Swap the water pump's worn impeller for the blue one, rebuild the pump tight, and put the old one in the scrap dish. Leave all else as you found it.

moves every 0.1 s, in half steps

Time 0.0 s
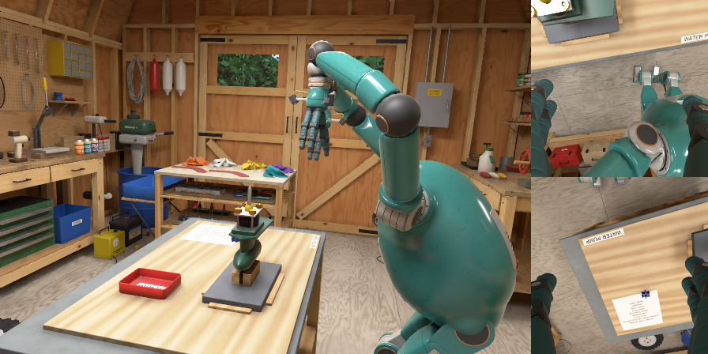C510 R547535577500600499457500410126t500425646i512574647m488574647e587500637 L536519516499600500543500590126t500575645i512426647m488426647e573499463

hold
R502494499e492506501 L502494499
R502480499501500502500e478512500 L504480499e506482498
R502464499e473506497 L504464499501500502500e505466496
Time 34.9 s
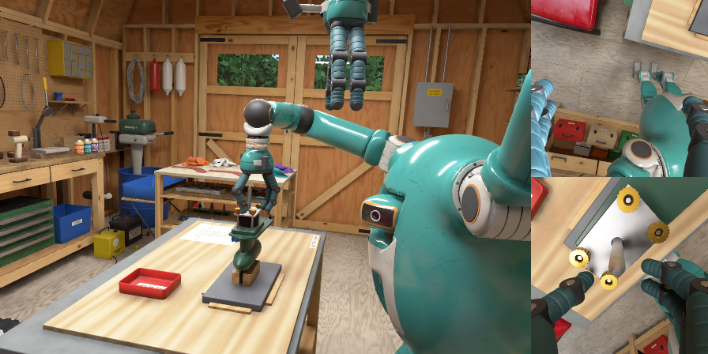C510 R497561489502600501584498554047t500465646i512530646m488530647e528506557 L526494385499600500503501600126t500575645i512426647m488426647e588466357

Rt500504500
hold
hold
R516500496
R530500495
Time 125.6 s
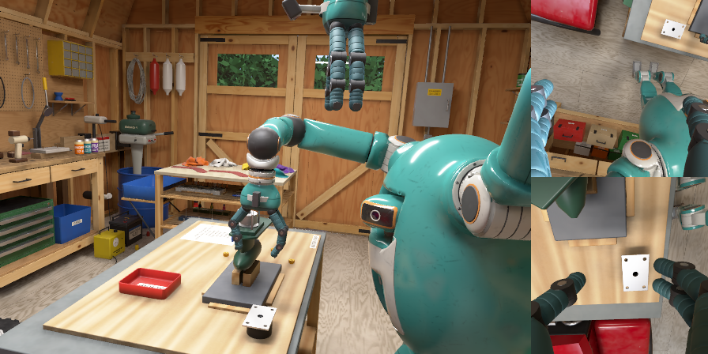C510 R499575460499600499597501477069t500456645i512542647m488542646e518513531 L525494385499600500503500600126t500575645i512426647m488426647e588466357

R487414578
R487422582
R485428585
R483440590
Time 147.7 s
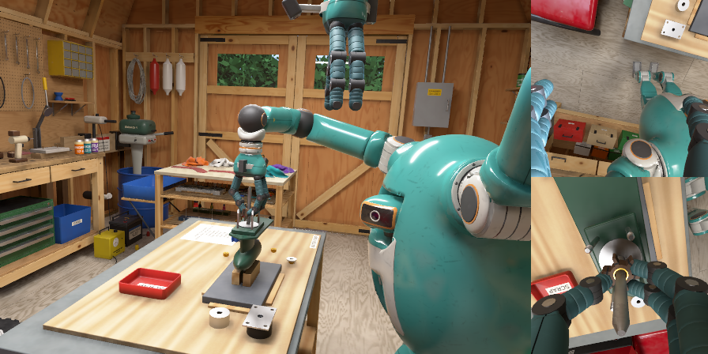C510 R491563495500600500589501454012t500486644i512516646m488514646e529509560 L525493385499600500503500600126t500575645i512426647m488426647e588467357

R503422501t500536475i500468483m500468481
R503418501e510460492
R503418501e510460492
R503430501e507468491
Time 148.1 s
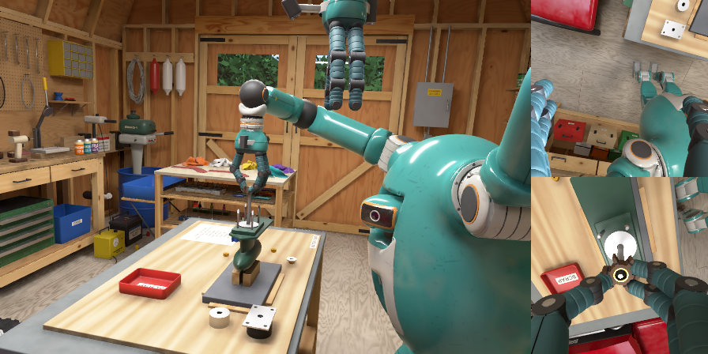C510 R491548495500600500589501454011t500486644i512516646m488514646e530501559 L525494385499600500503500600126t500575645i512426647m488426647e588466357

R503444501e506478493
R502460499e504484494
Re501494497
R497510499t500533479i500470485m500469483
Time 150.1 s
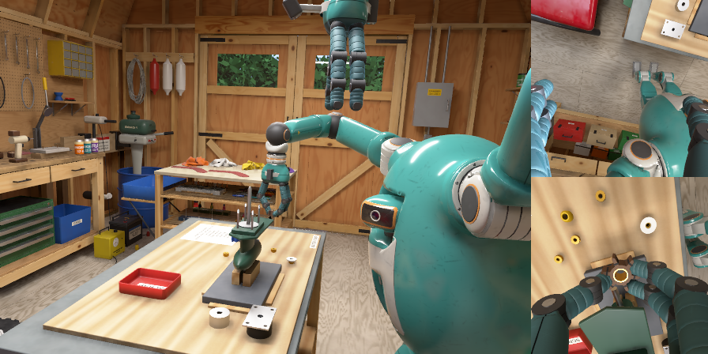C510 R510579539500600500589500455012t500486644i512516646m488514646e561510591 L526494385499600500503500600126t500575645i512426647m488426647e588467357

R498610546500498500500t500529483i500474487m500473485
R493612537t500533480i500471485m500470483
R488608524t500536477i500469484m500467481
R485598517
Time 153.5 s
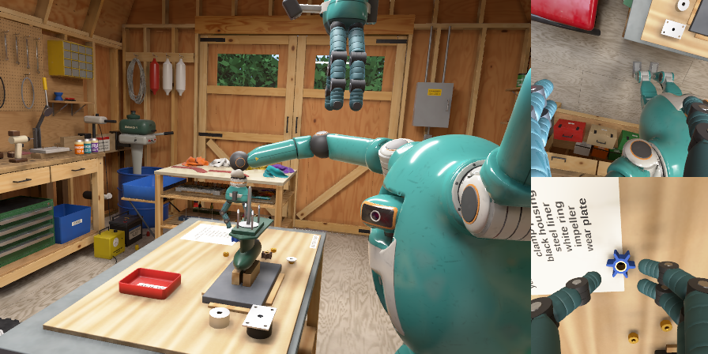C510 R479605585500600499597500477037t500473645i512527646m488526647e552527588 L526494385499600500503500600126t500575645i512426647m488426647e588467357

hold
R500502500501498502500
R500518496501488502500
R501534491503482501500
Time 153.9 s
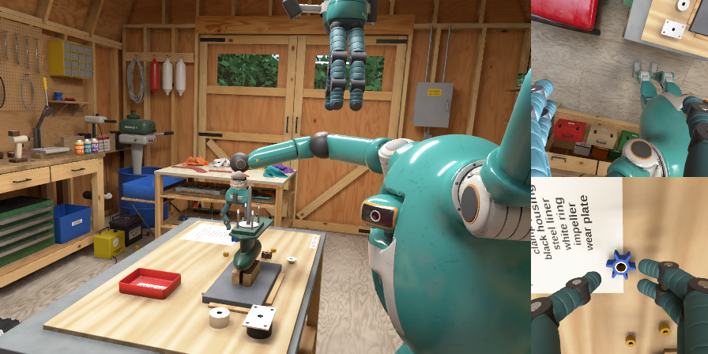C510 R479607584499600500598501482037t500473645i512527646m488526647e552528589 L526494385499600500503500600126t500575645i512426647m488426647e588467357

R499542492502486499500
R499538496e491512493
R499524498500498500500
hold
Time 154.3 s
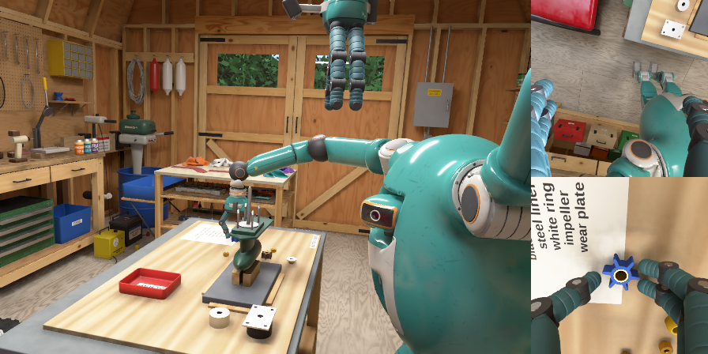C510 R479614583499600500599501487037t500473645i512527646m488526647e550530587 L525494385499600500503501600126t500575645i512426647m488426647e588466357

hold
hold
R500500500t500503501i500497501m500496500
Rt500504501i500496501m500495500
Rt500504500i500495500m500495500
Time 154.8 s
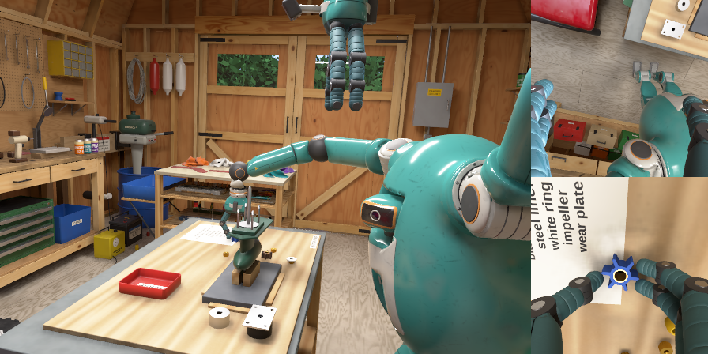C510 R479614583500600500599501487031t500476646i512524647m488523647e550531587 L525494385499600500503501600126t500575645i512426647m488426647e588466357

Rt500505500i500494500m500495500
Rt500506500i500494500m500495500
Rt500505500i500494500m500495500
Rt500505500i500494500m500495500
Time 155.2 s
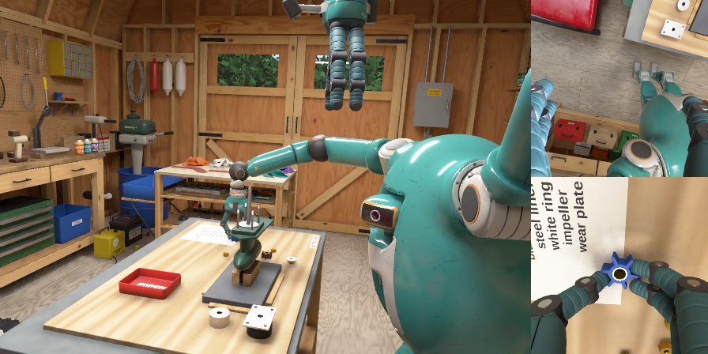C510 R479614583500600500599501487019t500481646i512518647m488517647e550531587 L525494385499600500503501600126t500575645i512426647m488426647e588466357

Rt500505500i500494500m500495500
Rt500501500i500499500m500495500
Ri500499499m500495500
R500502500t500511495i500490496m500493497
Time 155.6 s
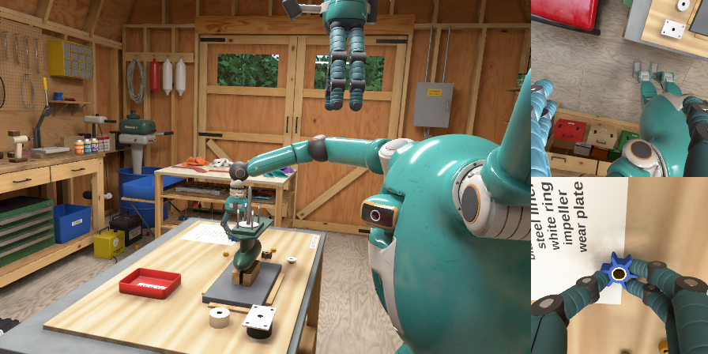C510 R479614583500600500599501487017t500481646i512517647m488513647e550531587 L525494385499600500503500600126t500575645i512426647m488426647e588466357

R500502500497498499500t500522490i500483493m500487494
Rt500529485i500478490m500481490
R500500500500500500500t500527487i500479491
hold
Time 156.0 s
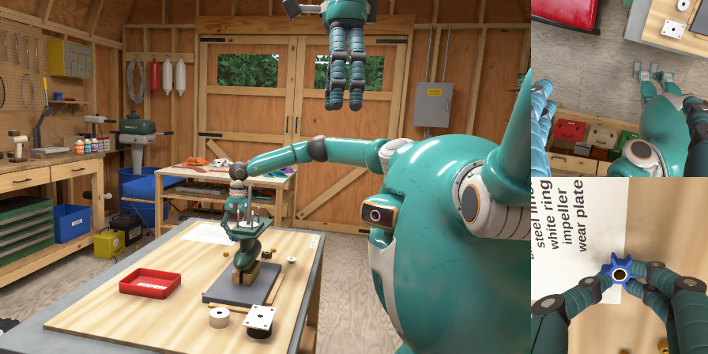C510 R479614583500600500599500488012t500485645i512515647m488513646e550531587 L525494385499600500503500600126t500575645i512426647m488426647e588466357

Rt500525487
R500498500m500480491
R502484499
R502466495500502500500
R502444478
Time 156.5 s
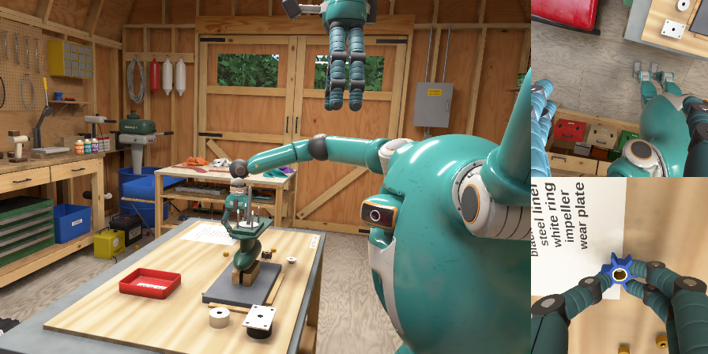C510 R479610583500600500599500487012t500485645i512515647m488513646e551529588 L525494385499600500503501600126t500575645i512426647m488426647e588466357

R505428457
R509418439
R511414427
R512414420
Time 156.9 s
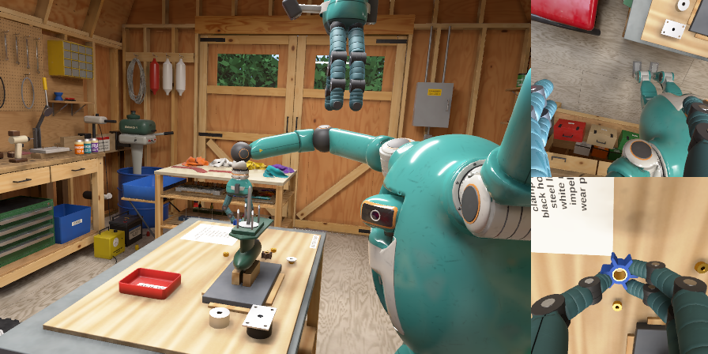C510 R481593571499600500599501487012t500485645i512515647m488513646e553521589 L525494385499600500503501600126t500575645i512426647m488426647e588466357

R513418416499498498500
R511420412
R511422410
R512424410e479466478
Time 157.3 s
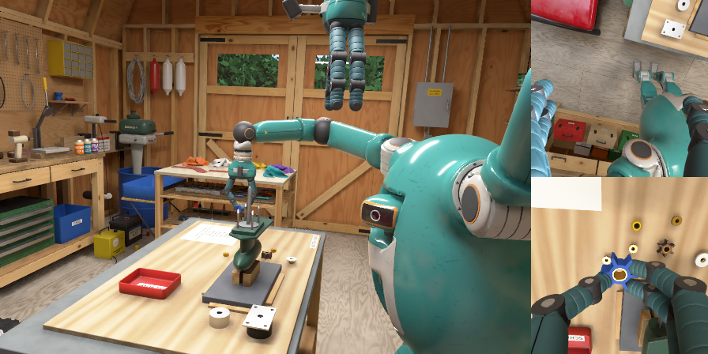C510 R484576552500600500599500487012t500485645i512515647m488513646e551514586 L525494385499600499503501600126t500575645i512426647m488426647e588466357

R514424407e475464473
R514426407499498498500
R511428406
R513432405
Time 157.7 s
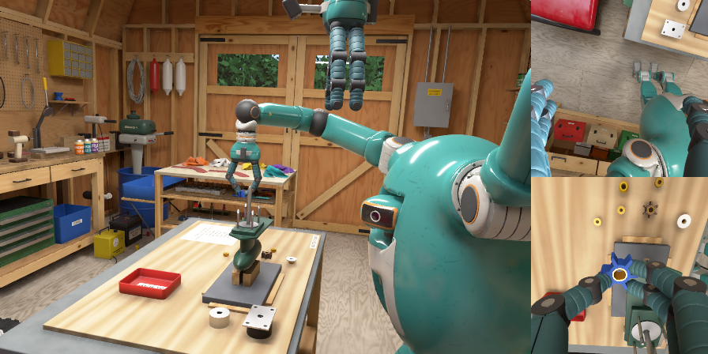C510 R487559532500600500599500488012t500485645i512515647m488513646e544507579 L525494385499600500503501600126t500575645i512426647m488426647e588467357

R513432405
R514434403
R513440401
R512450403
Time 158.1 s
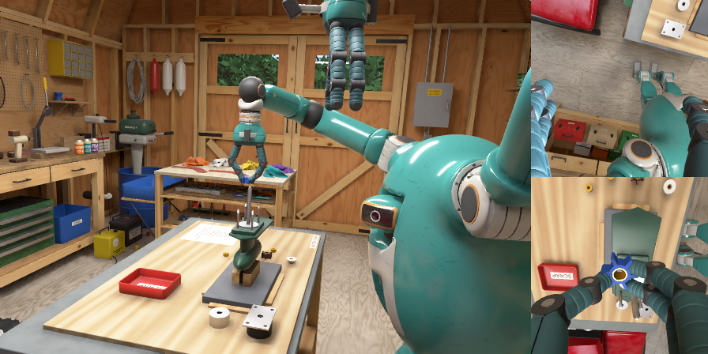C510 R490545511500600500599500488012t500485645i512515647m488513646e536501568 L525494385499600499503501600126t500575645i512426647m488426647e588467357

R512464410e471470441
R508490433
R504510460
R501512485
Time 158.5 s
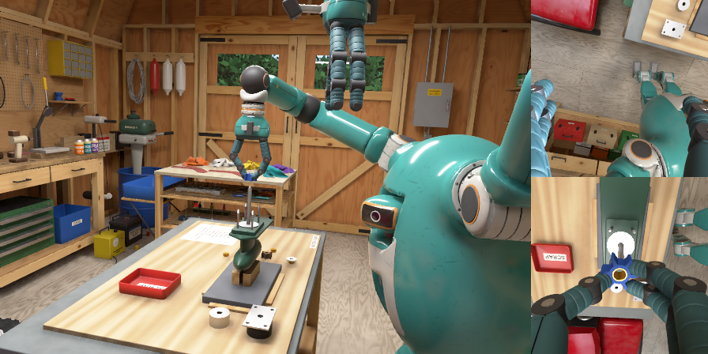C510 R492542496500600500599500488012t500485645i512515647m488513646e532497558 L525494385499600500503501600126t500575645i512426647m488426647e588467357

R501504497
Rm500479490
hold
R500502500t500529484i500475489m500476487
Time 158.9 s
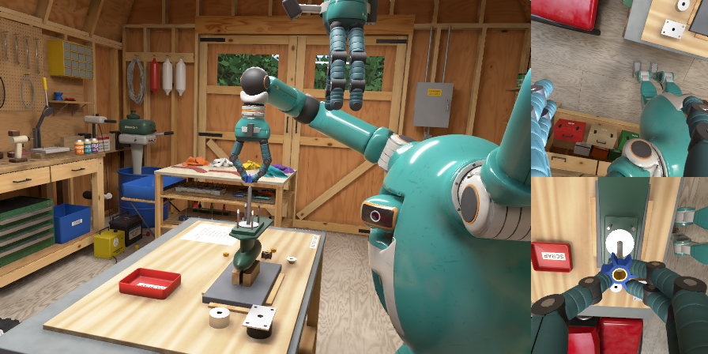C510 R492542495500600500599500488012t500485645i512515647m488513646e531497558 L526494385499600500503501600126t500575645i512426647m488426647e588467357

R499510498499498498500t500536477i500469484m500470482
R499520496500498496500t500537475i500468483m500469481
R499524496500500496500m500469482
R499526498
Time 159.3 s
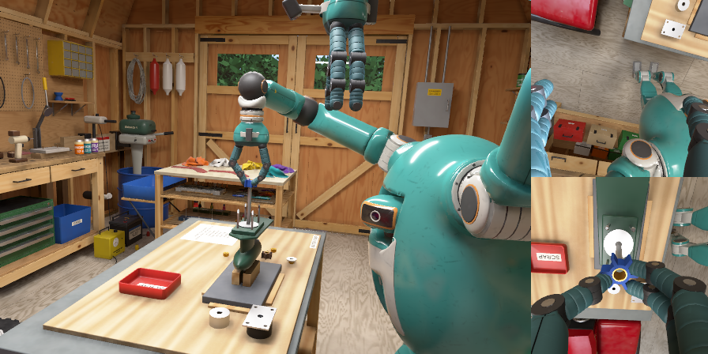C510 R492546495502600500599498489011t500485644i512515646m488513646e530499557 L525494385499600500503500600126t500575645i512426647m488426647e588467357

R500528500
R500534500
R500550500
R500560500
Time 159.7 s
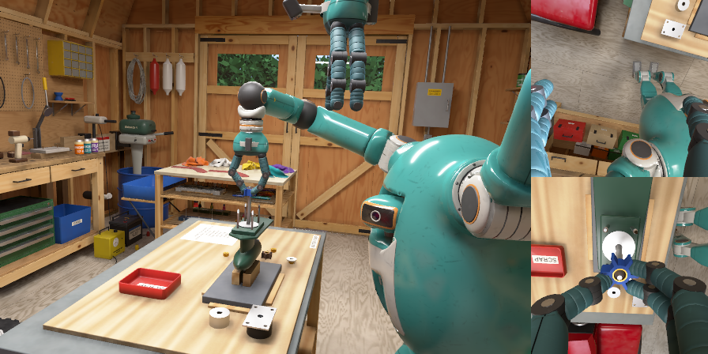C510 R492553495502600500599498489011t500486644i512515646m488513646e530502558 L526494385499600500503500600126t500575645i512426647m488426647e588467357

R500564500
R500562500
R500558500
R500550500
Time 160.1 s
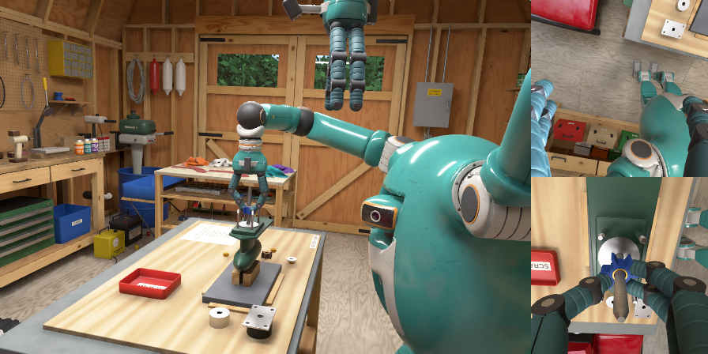C510 R492564495502600500599498489011t500486644i512515646m488513646e528508559 L526494385499600500503500600126t500575645i512426647m488426647e588467357

R500540500
R500530500
R500526500
R500522500
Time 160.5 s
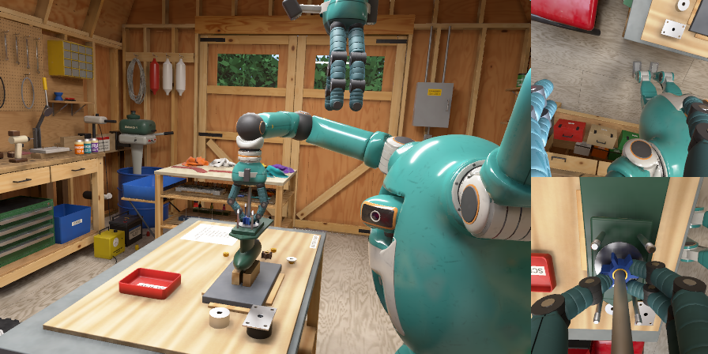C510 R492571495502600500599498489011t500486644i512515646m488513646e528511560 L526494385499600500503500600126t500575645i512426647m488426647e588467357

R500516500
hold
hold
R500508500t500520490i500483493m500483492
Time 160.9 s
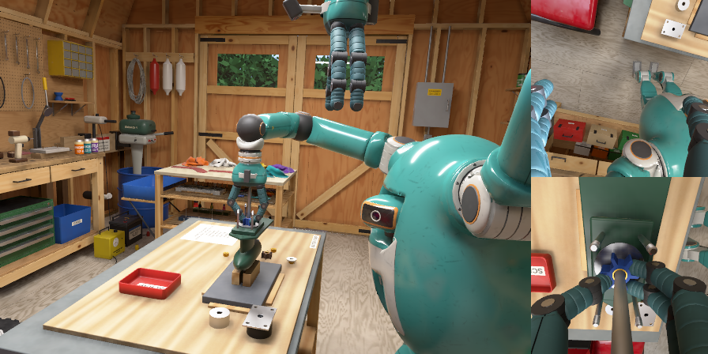C510 R492571495502600500599498489011t500486644i512515646m488513646e528511560 L526494385499600500503500600126t500575645i512426647m488426647e588467357

R500500500502498499500t500499500i500499500m500499500
Rt500499500i500501500m500501500
Rt500498500i500502500m500502500
Rt500498500i500503500m500503500
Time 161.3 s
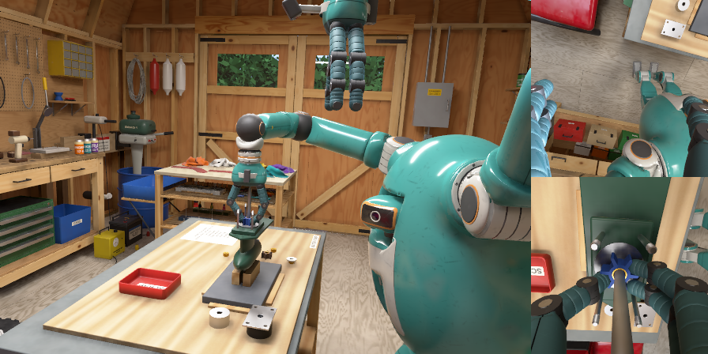C510 R492571495502600501599498489016t500483645i512517647m488515646e528511560 L525494385499600500503501600126t500575645i512426647m488426647e588467357

R498498501498502501500t500492500i500508500m500510500
R500478500t500488500i500512499m500512500
R500450500t500488500i500511499m500509500
R500418500t500495501i500505500
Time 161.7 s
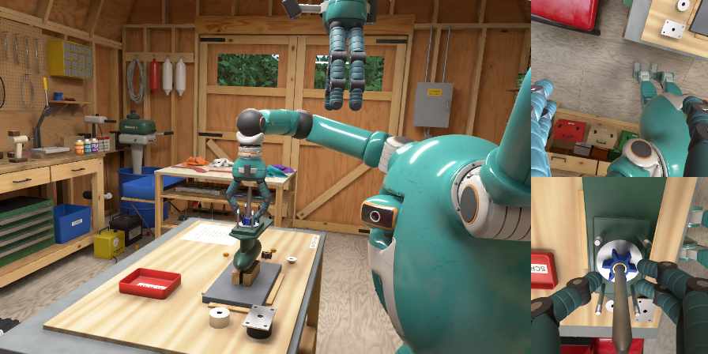C510 R492566495502600500599498489037t500472645i512527646m488525646e528509560 L525494385499600500503500600126t500575645i512426647m488426647e588467357

R503398503t500500501i500500501
R511392513e520444497
R520400524
R535430542500502500500i500499500
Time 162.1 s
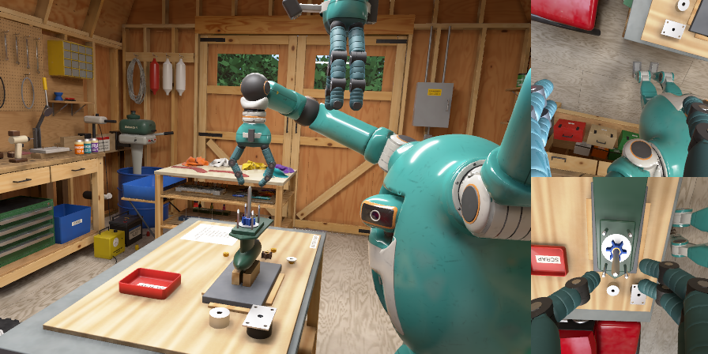C510 R494543497502600500599498489038t500472646i512528647m488527646e533498560 L526493385499600500503500600126t500575645i512426647m488426647e588466357

R548472559502504499500
R555516571500504500500
R559552576500504500500
R558576574500506500500
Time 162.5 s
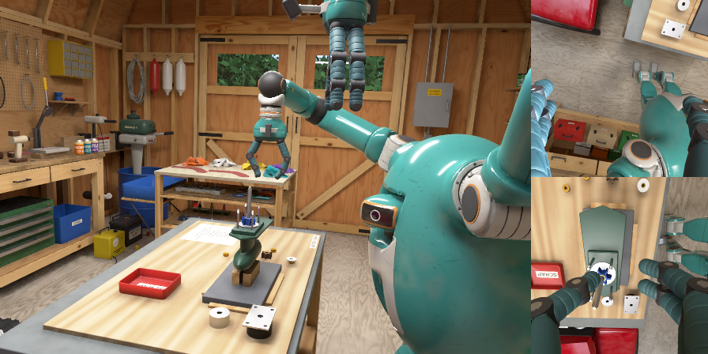C510 R505544512501600500599499486038t500472646i512527647m488527646e544499575 L525494385499600500503500600126t500575645i512426647m488426647e588466357

R556588567500506500500
R551596560500506500500
R545600556500506500500
R539604551500504500500
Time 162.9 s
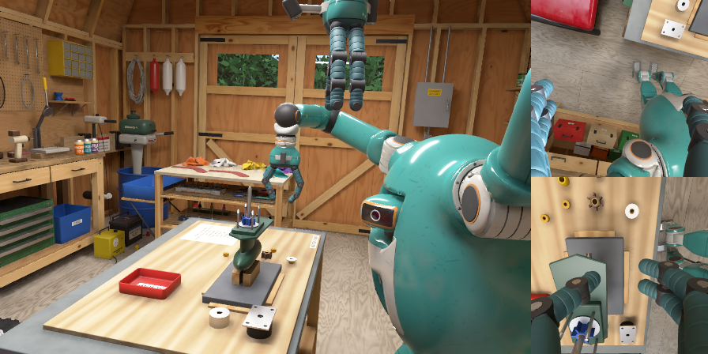C510 R516565526501600500598499481038t500472646i512527647m488527646e558506588 L525494385499600500503500600126t500575645i512426647m488426647e588466357

R537608546500504500500e549526533
R533610541500504500500e539522524
R529614536500504500500
R521610526501504502500
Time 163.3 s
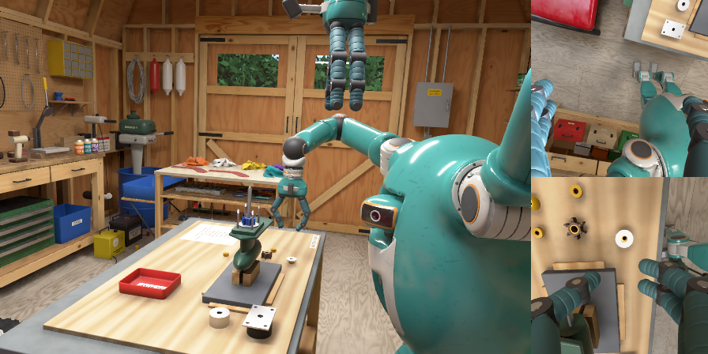C510 R524589535500600500598500478038t500472646i512527647m488527646e566512594 L526493385499600500503500600126t500575645i512426647m488426647e588467357

R516602520
R509578512
R502554506
R500528500
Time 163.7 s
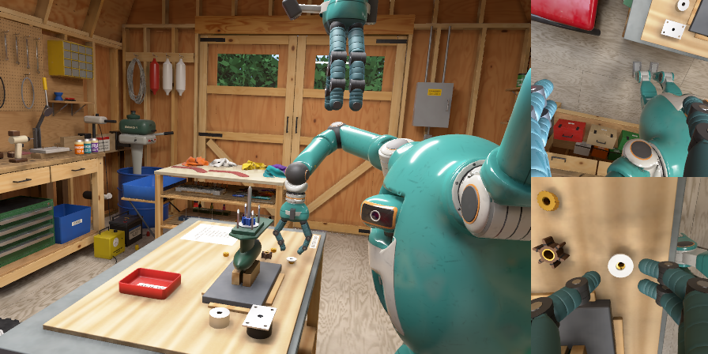C510 R526606538500600500597500477038t500472646i512527647m488527646e566519595 L525494385499600500503500600126t500575645i512426647m488426647e588467357

hold
hold
hold
R498512501
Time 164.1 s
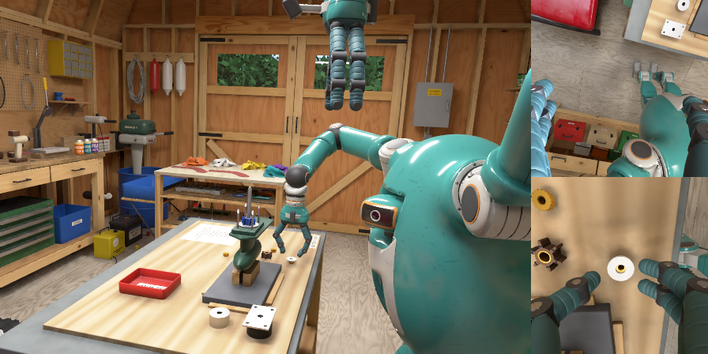C510 R526608538500600500597500477038t500472646i512527647m488527646e565520595 L525494385499600500503500600126t500575645i512426647m488426647e588466357

R498522501
R500526500
R500524500500502500500
R500514500
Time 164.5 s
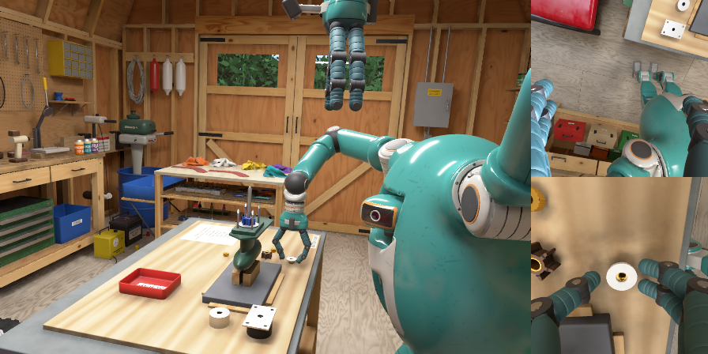C510 R526613538500600500597500476038t500472646i512527647m488527646e564523595 L525494385499600500503501600126t500575645i512426647m488426647e588466357

hold
hold
R497500499500498500500t500505500i500495500m500496500
R497502499
Rt500506500i500495500m500496500
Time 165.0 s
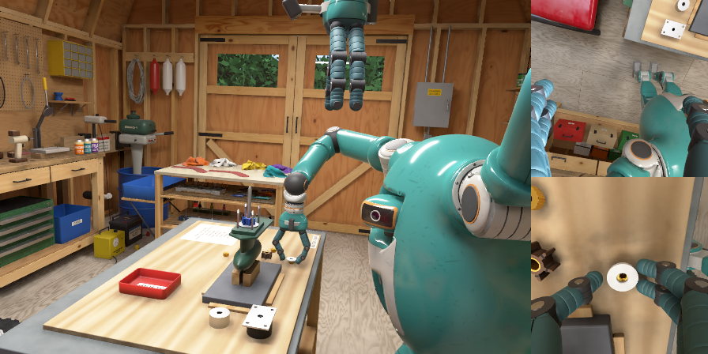C510 R526613538500600500597500477032t500475646i512524647m488524646e563523595 L525494385499600500503500600126t500575645i512426647m488426647e588466357

Rt500506500i500495500m500496500
Rt500505500i500495500m500496500
Rt500501500i500494500m500496500
Rt500503499i500498499m500499500
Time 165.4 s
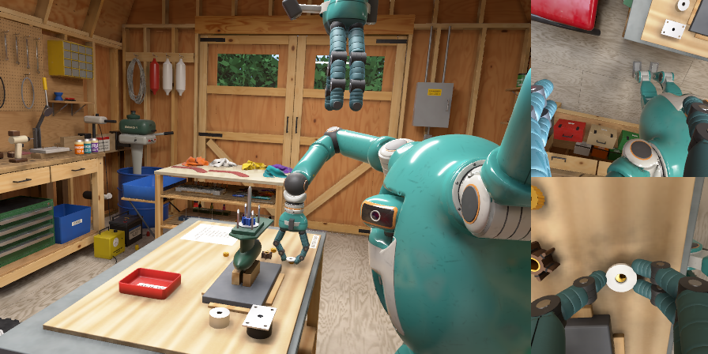C510 R526613538500600500597500477025t500478646i512520647m488521647e563523595 L525494385499600500503500600126t500575645i512426647m488426647e588466357

Rt500507497i500496498m500497499
R500496500t500509497i500496498m500497499
R500482500i500495498m500495498
R500464500i500494498
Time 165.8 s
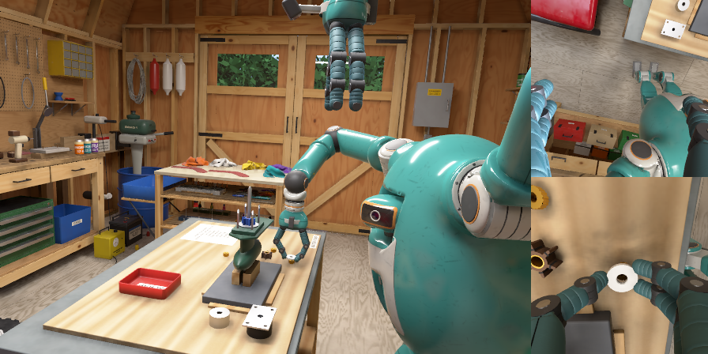C510 R526611538500600500597500477023t500480645i512521647m488521646e564522595 L525494385499600500503501600126t500575645i512426647m488426647e588466357

R499438498
R495414493m500495499e515456501
R488396485500498500500e506452493
R481388477499496498500
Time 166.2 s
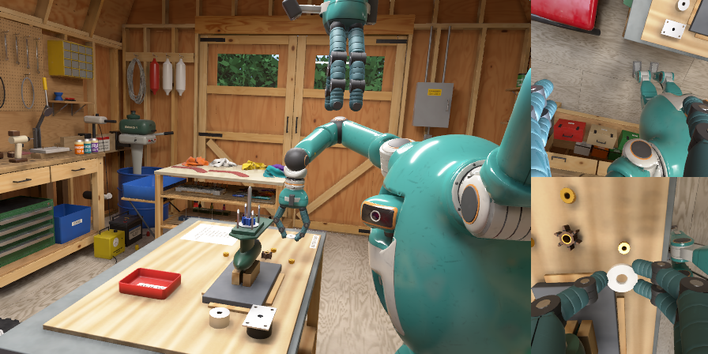C510 R524591536499600500598501478023t500480645i512520647m488521646e566514595 L526494385499600499503501600126t500575645i512426647m488426647e588467357

R473388470499494498500
R468392461500494500500
R461396453500494500500
R456402446500494500500
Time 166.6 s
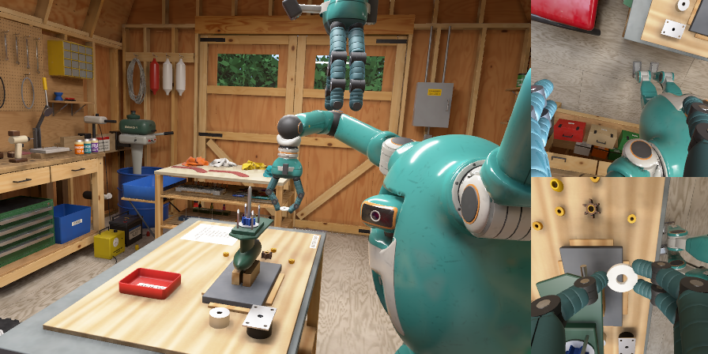C510 R516568527500600500598500483023t500480645i512520647m488521646e560508590 L525494385499600499503501600126t500575645i512426647m488426647e588467357

R449410440500492500500e434470450
R443414434500492500500
R439424429502494499500
R436434424500496500500
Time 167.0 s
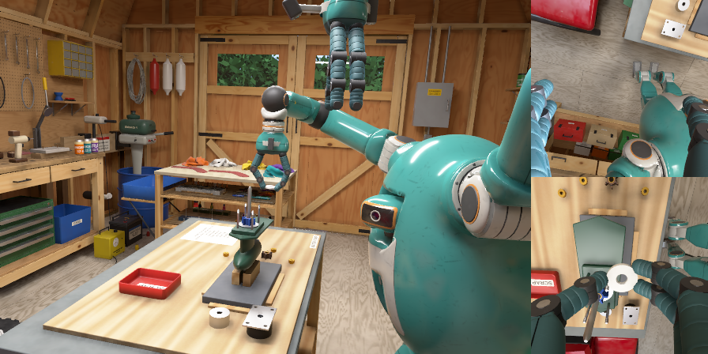C510 R504550512500600500599500488023t500480645i512520647m488521646e545502577 L525494385499600499503501600126t500575645i512426647m488426647e588467357

R436446424500496500500
R440462429
R453488445
R469506465
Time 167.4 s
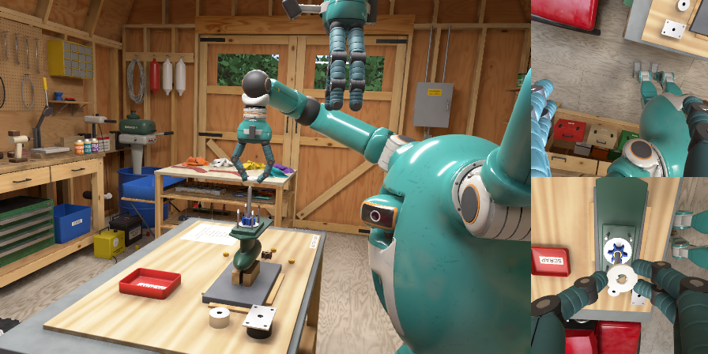C510 R493544498501600500599499489023t500480645i512520647m488521646e533499561 L525494385499600499503501600126t500575645i512426647m488426647e588467357

R486508486
R497504497
hold
hold
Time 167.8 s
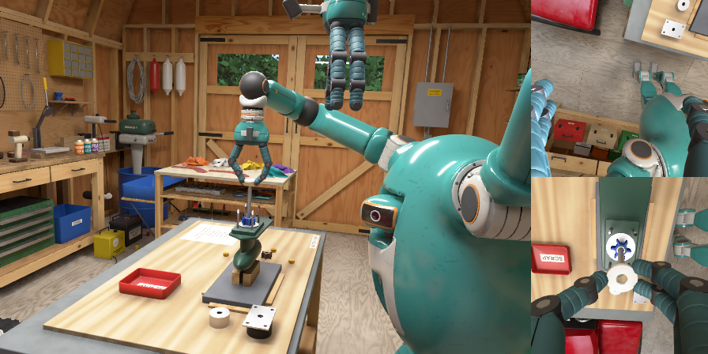C510 R492545497500600500599500489023t500480645i512520647m488521646e531499559 L526494385499600500503501600126t500575645i512426647m488426647e588467357

R498512501497500499500
R498522501495500498500
R500526500
R500524500
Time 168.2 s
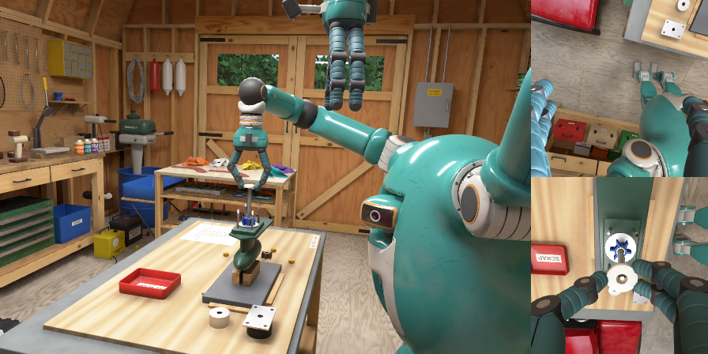C510 R492549497501600498599499489023t500480645i512520647m488521646e531502560 L525494385499600500503500600126t500575645i512426647m488426647e588467357

R500530500
R500536500
R500546500e498514505
R500554500
